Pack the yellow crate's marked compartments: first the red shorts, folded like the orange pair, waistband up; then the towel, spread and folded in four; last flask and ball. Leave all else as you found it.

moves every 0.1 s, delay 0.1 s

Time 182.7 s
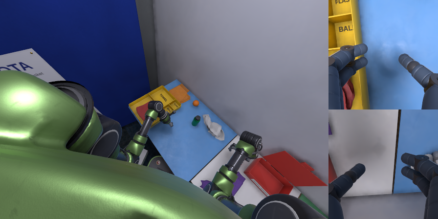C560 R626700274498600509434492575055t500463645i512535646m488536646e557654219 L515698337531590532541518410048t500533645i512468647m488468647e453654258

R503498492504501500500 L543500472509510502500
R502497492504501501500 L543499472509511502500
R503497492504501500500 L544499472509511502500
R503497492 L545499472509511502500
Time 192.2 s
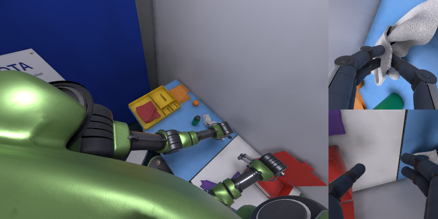C560 R632696260496594534437471572055t500463645i512535646m488536646e548654214 L608706322542571557470570435002t500512646i512494647m488492648e509637279

L490471512503507498500
L489472513503507498500
L488474513502507498500
L489474513502507498500
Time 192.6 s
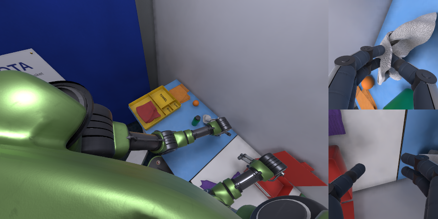C560 R632696260496594534437471572055t500463645i512535646m488536646e548654214 L606697326548568555466573440001t500511646i512494647m488492648e503640279

L488476513502507498500
L489478512502506498500
L489480511502506498500
L489483510502505498500
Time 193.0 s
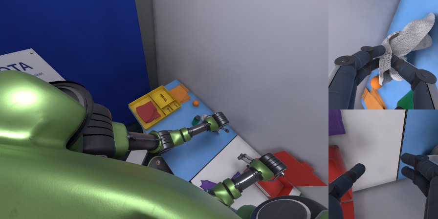C560 R632696260496594534437471572055t500463645i512535646m488536646e548654214 L603690330553566553464574444000t500511646i512495646m488492647e498643280

L491485508502504499500
L493490506
hold
hold
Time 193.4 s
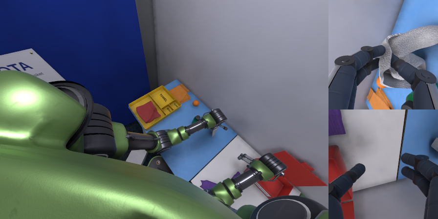C560 R632696260496594534437471572055t500463645i512535646m488536646e548654214 L601686332556565551462576447000t500511646i512495646m488492647e496644281

hold
hold
hold
hold
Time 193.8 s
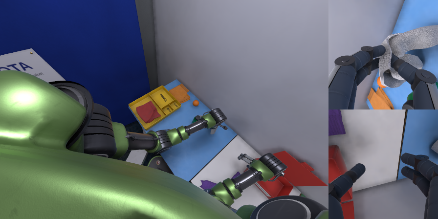C560 R632696260496594534437471572055t500463645i512535646m488536646e548654214 L600685333556564552462576447000t500511646i512495646m488492647e496644281

hold
hold
hold
hold
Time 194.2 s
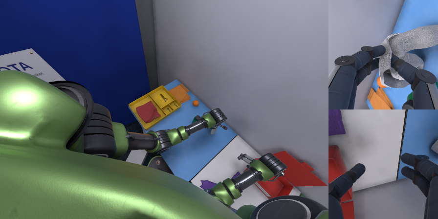C560 R632696260496594534437471572055t500463645i512535646m488536646e548654214 L600685333556564552462576447000t500511646i512495646m488492647e496644281

hold
hold
hold
Lt500476488m500517492
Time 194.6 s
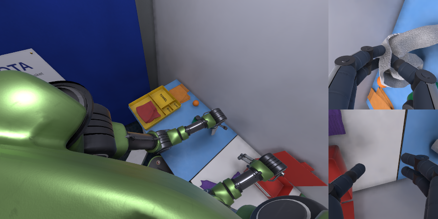C560 R632696260496594534437471572055t500463645i512535646m488536646e548654214 L600685333556564552462576447000t500511646i512495646m488492647e496644281

Lt500477489m500493499
hold
Lm500493499
Lm500492499
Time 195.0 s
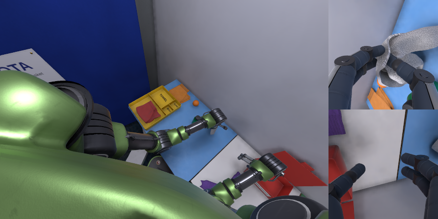C560 R632696260496594534437471572055t500463645i512535646m488536646e548654214 L600685333556564552462576447002t500508645i512494647m488484647e496644281

Lt500480489m500493499
hold
Lm500497500
hold
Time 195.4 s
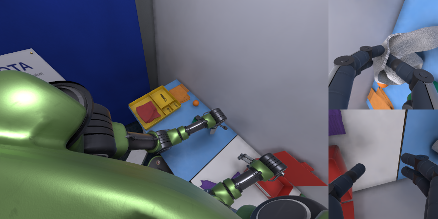C560 R632696260496594534437471572055t500463645i512535646m488536646e548654214 L600685333556564552462576447005t500507645i512493647m488477646e496644281

hold
hold
hold
hold
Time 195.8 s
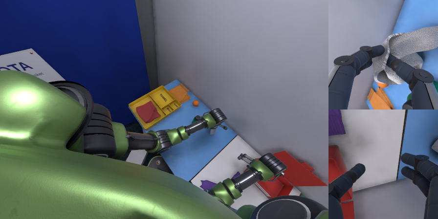C560 R632696260496594534437471572055t500463645i512535646m488536646e548654214 L600685332556564552462576447005t500507645i512493647m488476647e496644281

hold
hold
hold
L498495499500501499500
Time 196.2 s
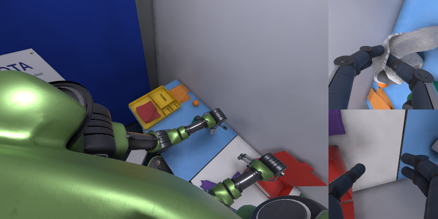C560 R632696260496594534437471572055t500463645i512535646m488536646e548654214 L600685332556564552462576447005t500507645i512493647m488476647e496644281

L497491500
L496487500501502499500
L495484500501502499500
L495481501501502499500
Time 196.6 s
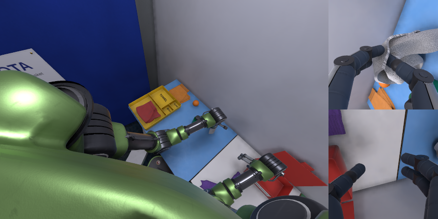C560 R632696260496594534437471572055t500463645i512535646m488536646e548654214 L600683333558564551462576448005t500507645i512493647m488476647e495644281

L495479501501502499500
L495478501501503499500
L495478501501503499500
L494479501501503499500
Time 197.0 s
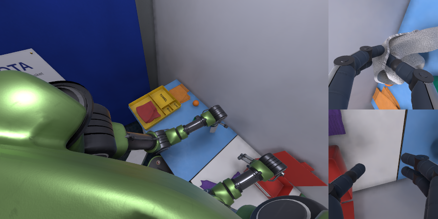C560 R632696260496594534437471572055t500463645i512535646m488536646e548654214 L599677333560563550461577449005t500506645i512493647m488476647e494645281

L495480501
L495482501501502499500
L496485500
L497490500
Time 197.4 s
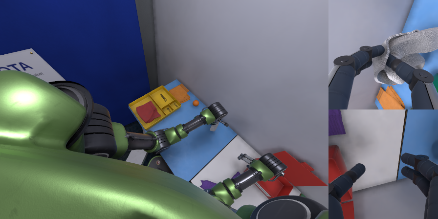C560 R632696260496594534437471572055t500463645i512535646m488536646e548654214 L598671333561562549461578451005t500506645i512493647m488476647e494645281

hold
hold
hold
hold
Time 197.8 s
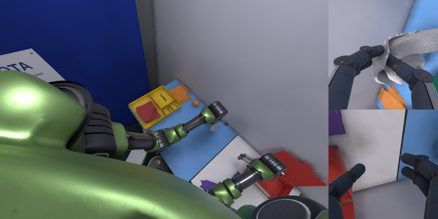C560 R632696260496594534437471572055t500463645i512535646m488536646e548654214 L597669333562562549461578451005t500506645i512493647m488476647e494645281

hold
hold
hold
hold
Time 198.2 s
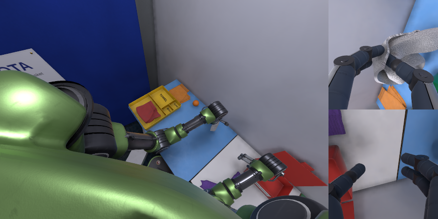C560 R632696260496594534437471572055t500463645i512535646m488536646e548654214 L597669333562562549461578451005t500506645i512493647m488476647e494645281

hold
hold
hold
hold
hold
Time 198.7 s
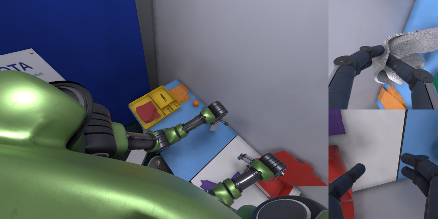C560 R632696260496594534437471572055t500463645i512535646m488536646e548654214 L597669333562562549461578451005t500506645i512493647m488476647e494645281

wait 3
R498501505501501497500t500503500i500498500m500498500 L499498499
R497502511501501495500t500504500m500497500 L500498498
R496504517502501492500t500502500m500498500 L501498497500499500500
R495505521503501490500t500505500i500496500m500496500 L501498497500498500500
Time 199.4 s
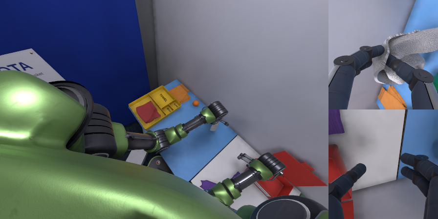C560 R632696261498594534437472573051t500465645i512534646m488534646e547654213 L598669333562562549461578451005t500506645i512493647m488476647e494645281

R494506523504501489500t500499500i500499500m500499500 L501498496
R493506524504501488500t500499500 L502498496501498499500
R491506525504501488500i500501500m500501500 L502498496501498499500
R490506526505501487500 L503498496501497499500
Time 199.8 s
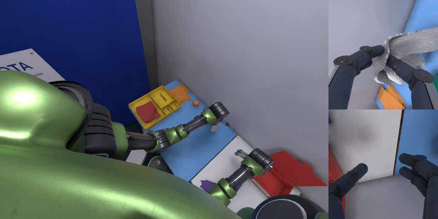C560 R631698268509593537435477573048t500467645i512532646m488532647e545654210 L598669332561562550462578451005t500506645i512493647m488476647e494645281

R487507526506501487500 L503497495500497500500
R485507526506500486500 L504497495500497500500
R483507525507500486500 L503497495500497500500
R481508524507500486500 L503497495500497500500
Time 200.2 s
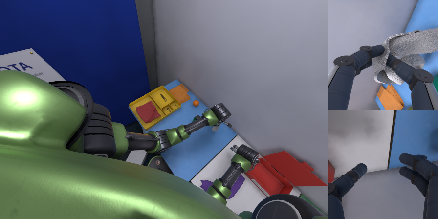C560 R628700276522589541433483572049t500466645i512533646m488533647e543653205 L600668331560561552464578450005t500506645i512493647m488476647e496644280

R479507522507500487500 L503497495500496499500
R478506521507500487500 L504497494
R478504519508500486500 L504498494501497499500
R478503516508500485500 L504498494501497500500
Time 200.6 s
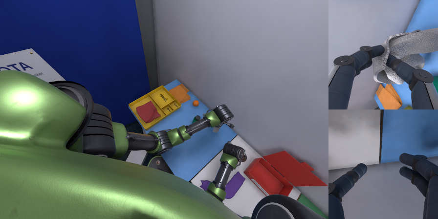C560 R623703284535581547431488572049t500466645i512533646m488533647e543652199 L601668330558561554466579448005t500506645i512493647m488476647e497644280

R478501513508500484500 L504497494501496500500
R479499512509500483500 L504497494500496500500
R479496510510499481500 L504497494500496499500
R479495509511498480500 L504497494500497499500
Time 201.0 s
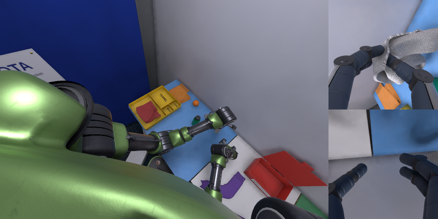C560 R617703289548570553430494571049t500466645i512533646m488533647e546651193 L603667328556560557468579448005t500506645i512493647m488476647e498643279

R478494508512496480500 L504497494501497499500
R477496507512495481500 L504497495501497500500
R477499505510493483500 L504497495501497500500
R477503505508493485500 L503497495500496500500
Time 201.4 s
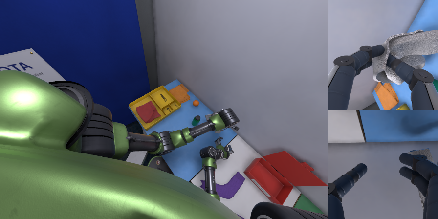C560 R611702292559552561428502569049t500466645i512533646m488533647e551649188 L604666327554560559470580447005t500506645i512493647m488476647e500643278

R479506507506494487500 L503498495
R482507512506496488500 L503498495500497499500
R485506519505499489500 L503498496500497499500
R487504524505502489500 L503498496
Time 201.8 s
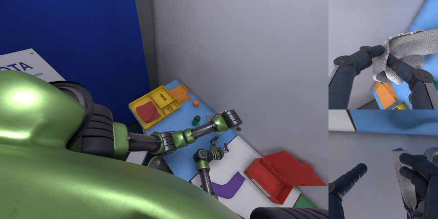C560 R605703295562538568424508565049t500466645i512533646m488533647e555650188 L606666325552560561472580446005t500506645i512493647m488476647e501642278

R489502527504504490500 L502497496501498500500
R489500529504505490500 L502498496501498500500
R489498527503505491500 L501498496
R490497524502504493500 L501498497500498500500
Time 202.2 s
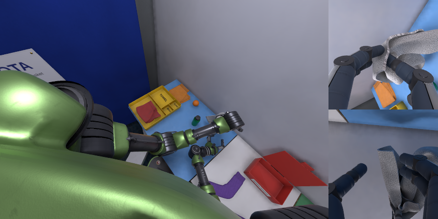C560 R602704303568527568427513567049t500466645i512533646m488533647e557653199 L607666324551559563474580446005t500506645i512493647m488476647e503641277

R492497516501503495500
hold
hold
hold
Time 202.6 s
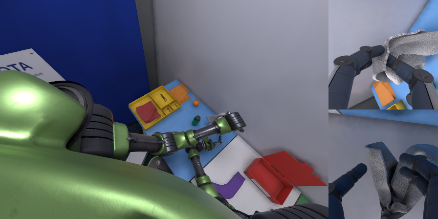C560 R599703308572521566431517570049t500466645i512533646m488533647e557654208 L608665323550559564475580445005t500506645i512493647m488476647e503641277

hold
L499499499
hold
hold
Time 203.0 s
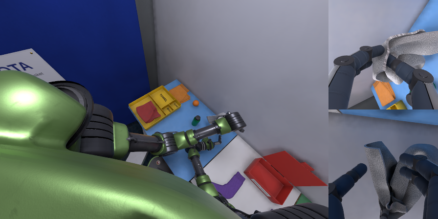C560 R599703309572521566431517570049t500466645i512533646m488533647e557654209 L608665324549559564475580445005t500506645i512493647m488476647e503641277

hold
hold
hold
hold
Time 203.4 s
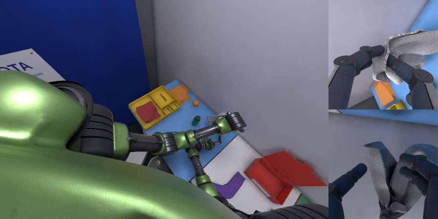C560 R599703309572521566431517570049t500466645i512533646m488533647e557654209 L608665323549559564475580445005t500506645i512493647m488476647e503641277

hold
hold
hold
hold
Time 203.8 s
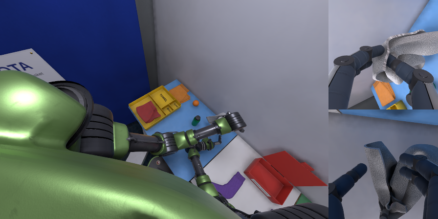C560 R599703309572521566431517570049t500466645i512533646m488533647e557654209 L608665323549559564475580445005t500506645i512493647m488476647e503641277

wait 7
R502499501500501499500t500502500i500498500m500498500
R505500502500503499500t500503500
R508500504500505498500t500509498i500493499m500493499
R510500505499506498500t500502500i500498500m500498500
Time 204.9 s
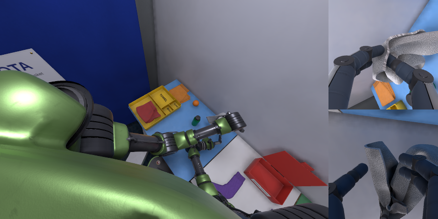C560 R600703309574521565432518571046t500468645i512531646m488531647e557654210 L608665323549559564475580445005t500506645i512493647m488476647e503641277

R511500506499507497500t500507499i500494499m500494499
R512500506498507497500t500497501i500502501m500501501
R513501506498507497500i500502501
R512500506498507497500
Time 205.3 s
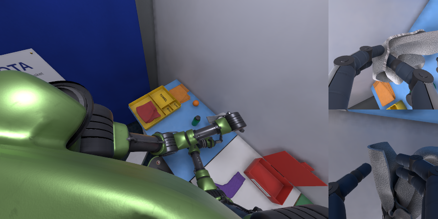C560 R604703311579519559438520576038t500472645i512528646m488528646e556654215 L608665323549559564475580445005t500506645i512493647m488476647e503641277

R511500505499506497500
R509500504499505497500
hold
R502500501500502499500
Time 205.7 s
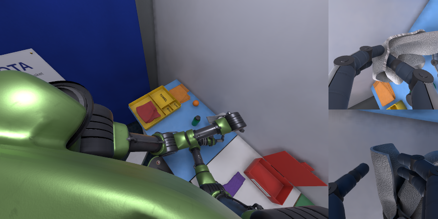C560 R608704312583518554444523579043t500469645i512529647m488529647e555654221 L608665323549559564475580445005t500506645i512493647m488476647e503641277

R500499500
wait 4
Rt500501500i500499500m500498500
Rt500505500i500495500m500494500
hold
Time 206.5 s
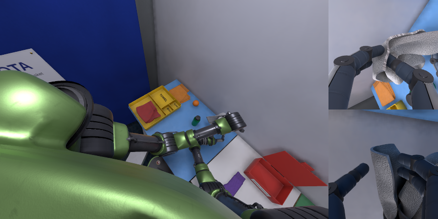C560 R609704313583517553445524580042t500469645i512529647m488529647e555654223 L608665323549559564475580445005t500506645i512493647m488476647e503641277

Rt500505500i500495500m500494500
Rt500505500i500495500m500494500
Rt500505500i500495500m500494500
Rt500505500i500495500m500494500
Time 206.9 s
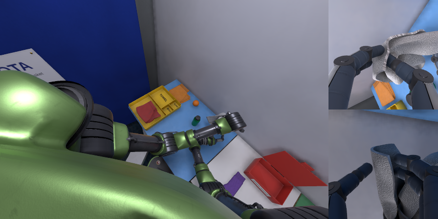C560 R609704313583517553445524580030t500476645i512523647m488522647e555654223 L608665323549559564475580445005t500506645i512493647m488476647e503641277

Rt500505500i500495500m500494500
Rt500505500i500495500m500494500
Rt500505500i500495500m500494499
Rt500505500i500495500m500494499
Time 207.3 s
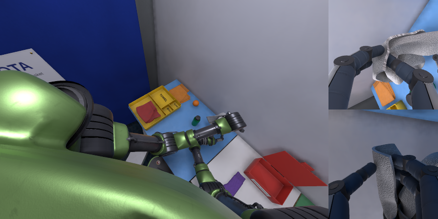C560 R609704313583517553445524580017t500482645i512518647m488515647e555654223 L608665323549559564475580445005t500506645i512493647m488476647e503641277

Rt500505500i500495500m500494500
Rt500505500i500495500m500495500
Rt500505500i500494500m500495500
Rt500505500i500494500m500494500
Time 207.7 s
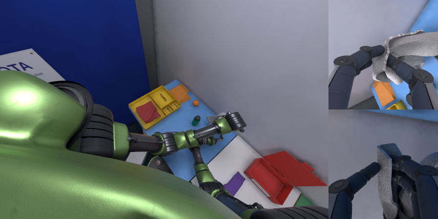C560 R609704313583517553445524580005t500488645i512512647m488508647e555654223 L608665323549559564475580445005t500506645i512493647m488476647e503641277

Rt500505500i500494500
Rt500506499i500494499m500494499
Rt500502499i500493499
Rt500504498i500496498m500495498
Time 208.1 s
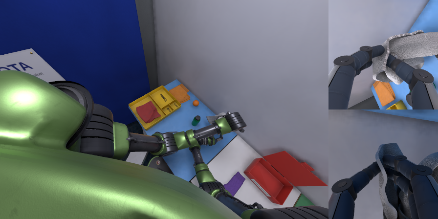C560 R609704313583517553445524580000t500489647i512507648m488506648e555654223 L608665323549559564475580445005t500506645i512493647m488476647e503641277

Rt500514494i500490495m500488495
Rt500522489i500484492m500482491
Rt500526485i500480489m500478488
hold
Ri500481490
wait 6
R501502500498499501500
R503505499496497502500
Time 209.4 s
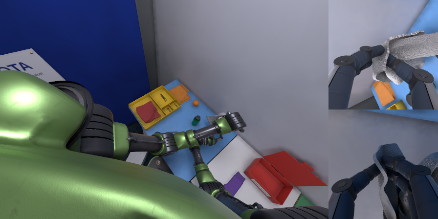C560 R609704313583517553445524580000t500492645i512505647m488505648e555654223 L608665323549559564475580445005t500506645i512493647m488476647e503641277

R505508499494496503500
R506509499494495503500
R506510499493494504500t500524487
R506511498492493504500
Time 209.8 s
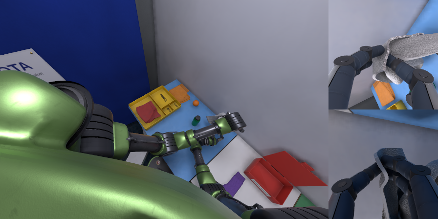C560 R610706313580523555441526576000t500492645i512505647m488505648e556654222 L608665323549559564475580445004t500506645i512493647m488476647e503641277

R506511498492493504500
R505511498491493504500
R505511497491492504500
R505512497491492504500
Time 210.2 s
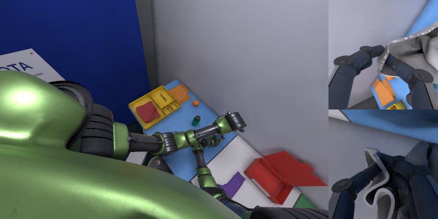C560 R613710312575532558434530569000t500492645i512505647m488505648e556654218 L608665323549559564475580445004t500506645i512493647m488476647e503641277

R505511497491491504500
R504511497491492504500
R502507497493494502500
R501503498496496501500
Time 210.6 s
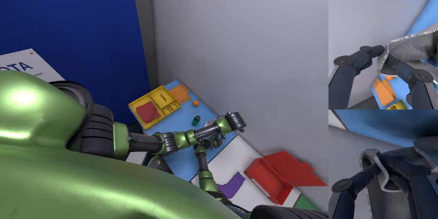C560 R614714312568541561427533559000t500492645i512505647m488505648e555654214 L608665323549559564475580445004t500506645i512493647m488476647e503641277

R500501499
hold
hold
hold
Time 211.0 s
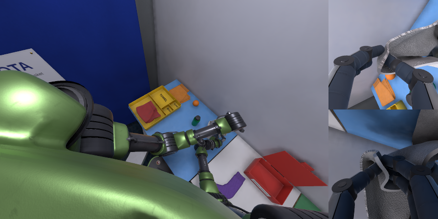C560 R615715312566543562425534557000t500492645i512505647m488505648e555654213 L608665323549559564475580445004t500506645i512493647m488476647e503641277

hold
hold
hold
hold
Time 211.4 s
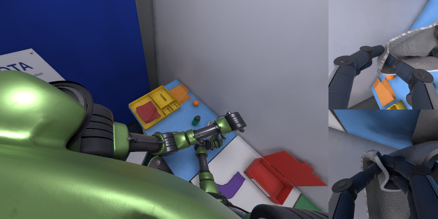C560 R615715311566543562425534557000t500492645i512505647m488505648e555654213 L608665323549559564475580445004t500506645i512493647m488476647e503641277

hold
hold
hold
hold
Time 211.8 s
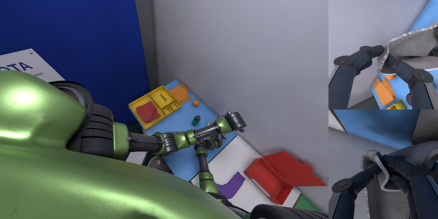C560 R615715311566543562425534557000t500492645i512505647m488505648e555654213 L608665323549559564475580445004t500506645i512493647m488476647e503641277

hold
hold
hold
hold
Lm500510500
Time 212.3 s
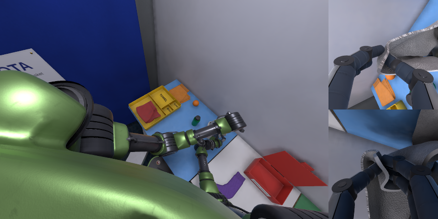C560 R615715311566543562425534557000t500492645i512505647m488505648e555654213 L608665323549559564475580445004t500506645i512493647m488476647e503641277

Lm500515496
Lm500515495
Lm500515495
Lm500512496
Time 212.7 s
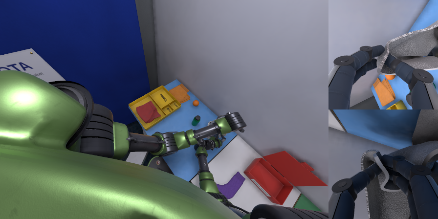C560 R615715311566543562425534557000t500492645i512505647m488505648e555654213 L608665323549559564475580445000t500506645i512493647m488488644e503641277

Lm500512496
hold
hold
hold
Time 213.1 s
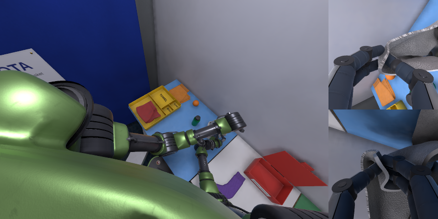C560 R615715311566543562425534557000t500492645i512505647m488505648e555654213 L608665323549559564475580445000t500506645i512494647m488492643e503641277

hold
hold
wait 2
R501498499498497501500 L497498500500500498500
R503496499496494503500 L497496500
